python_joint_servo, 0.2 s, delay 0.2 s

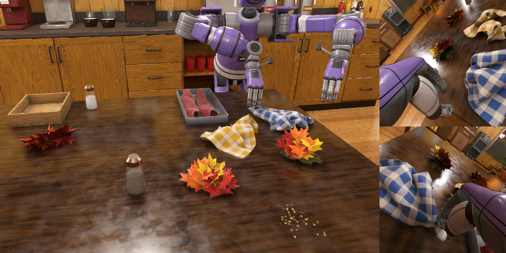R joints 133 26 -111 110 49 -73 100, 563 -33 809, 6 0 -100, 100 -7 6, 0, tips 15 48 121, 21 56 125, 4 51 123, -13 50 122. L joints 136 48 -104 83 93 -48 7, 656 204 874, 0 0 -100, -88 48 0, 31, tips 15 -24 124, 21 -70 125, 4 -70 125, -13 -70 122. Torso joints 291. Base. Camera 1686 -321 1258, -90 1 -44, 2 100 0
right.servo_j([2.328, 0.459, -1.942, 1.919, 0.850, -1.273, 1.740])
right.gripper.move(0.000)
right.move_thumb(0.015, 0.048, 0.121)
right.move_index(0.021, 0.056, 0.125)
right.move_middle(0.004, 0.051, 0.123)
right.move_ring(-0.013, 0.050, 0.122)
left.servo_j([2.366, 0.831, -1.821, 1.448, 1.631, -0.834, 0.128])
left.gripper.move(0.031)
left.move_thumb(0.015, -0.024, 0.124)
left.move_index(0.021, -0.070, 0.125)
left.move_middle(0.004, -0.070, 0.125)
left.move_ring(-0.013, -0.070, 0.122)
torso.move(0.291)
base.move(0.000, 0.000, 0.000)

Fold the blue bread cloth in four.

right.servo_j([2.342, 0.511, -1.965, 2.000, 0.841, -1.298, 1.788])
right.move_thumb(0.017, 0.058, 0.116)
right.move_index(0.020, 0.044, 0.120)
right.move_middle(0.004, 0.050, 0.123)
left.servo_j([2.362, 0.830, -1.823, 1.446, 1.629, -0.831, 0.128])
left.move_thumb(0.015, -0.023, 0.124)
torso.move(0.293)
